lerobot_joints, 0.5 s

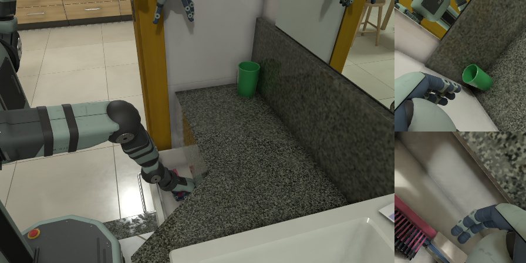R joints 85 -12 22 74 24 28 5, 517 -19 534, 1 5 -100, 100 3 1, 36, tips 12 15 104, 20 63 105, 5 64 105, -8 34 55. L joints 166 7 22 94 27 -35 -7, 541 151 1081, 0 0 -100, -100 0 0, 81, tips 13 10 103, 18 -89 104, 3 -89 105, -11 -90 102. Torso joints 597. Camera 374 -678 1362, 21 75 -63, 96 -27 0
{"right_j1.pos": 84.8, "right_j2.pos": -12.2, "right_j3.pos": 22.4, "right_j4.pos": 73.9, "right_j5.pos": 23.9, "right_j6.pos": 28.1, "right_j7.pos": 5.1, "right_grip.pos": 45, "right_thumb_x.pos": 12.2, "right_thumb_y.pos": 14.8, "right_thumb_z.pos": 104.3, "right_index_x.pos": 19.7, "right_index_y.pos": 63.3, "right_index_z.pos": 104.8, "right_middle_x.pos": 5.4, "right_middle_y.pos": 63.8, "right_middle_z.pos": 104.8, "right_ring_x.pos": -8.3, "right_ring_y.pos": 34.0, "right_ring_z.pos": 55.4, "left_j1.pos": 166.2, "left_j2.pos": 7.3, "left_j3.pos": 22.1, "left_j4.pos": 94.4, "left_j5.pos": 26.5, "left_j6.pos": -34.9, "left_j7.pos": -7.0, "left_grip.pos": 100, "left_thumb_x.pos": 12.6, "left_thumb_y.pos": 10.3, "left_thumb_z.pos": 103.3, "left_index_x.pos": 17.8, "left_index_y.pos": -89.0, "left_index_z.pos": 104.3, "left_middle_x.pos": 3.4, "left_middle_y.pos": -89.5, "left_middle_z.pos": 105.3, "left_ring_x.pos": -10.6, "left_ring_y.pos": -90.1, "left_ring_z.pos": 102.1, "t1.pos": 596.9}

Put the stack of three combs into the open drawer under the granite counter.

{"right_j1.pos": 100.1, "right_j2.pos": -9.8, "right_j3.pos": 29.5, "right_j4.pos": 95.6, "right_j5.pos": 32.4, "right_j6.pos": 32.2, "right_j7.pos": 13.1, "right_grip.pos": 45, "right_thumb_x.pos": 12.5, "right_thumb_y.pos": 14.4, "right_thumb_z.pos": 104.2, "right_index_x.pos": 19.7, "right_index_y.pos": 62.9, "right_index_z.pos": 104.8, "right_middle_x.pos": 5.4, "right_middle_y.pos": 64.6, "right_middle_z.pos": 104.8, "right_ring_x.pos": -8.3, "right_ring_y.pos": 34.1, "right_ring_z.pos": 55.0, "left_j1.pos": 166.2, "left_j2.pos": 7.3, "left_j3.pos": 22.1, "left_j4.pos": 94.4, "left_j5.pos": 26.5, "left_j6.pos": -34.9, "left_j7.pos": -7.0, "left_grip.pos": 100, "left_thumb_x.pos": 12.6, "left_thumb_y.pos": 10.3, "left_thumb_z.pos": 103.3, "left_index_x.pos": 17.8, "left_index_y.pos": -89.0, "left_index_z.pos": 104.3, "left_middle_x.pos": 3.4, "left_middle_y.pos": -89.5, "left_middle_z.pos": 105.3, "left_ring_x.pos": -10.6, "left_ring_y.pos": -90.1, "left_ring_z.pos": 102.1, "t1.pos": 596.9}
